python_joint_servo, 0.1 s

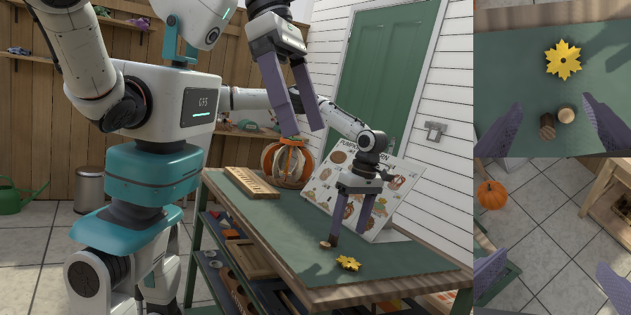R joints 153 51 -112 113 107 -90 66, 441 -252 401, 49 -9 -87, -17 -99 0, 128. L joints 102 20 -116 66 110 -76 -5, 573 156 92, -1 1 -100, -71 -70 0, 86. Torso joints 403. Base. Camera 503 -783 459, -29 93 -24, 93 33 16
right.servo_j([2.662, 0.892, -1.960, 1.975, 1.872, -1.579, 1.149])
right.gripper.move(0.128)
left.servo_j([1.781, 0.348, -2.027, 1.151, 1.918, -1.326, -0.081])
left.gripper.move(0.086)
torso.move(0.403)
base.move(0.000, 0.000, 0.000)

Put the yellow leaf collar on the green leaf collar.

left.servo_j([1.717, 0.220, -1.997, 1.002, 1.905, -1.330, -0.113])
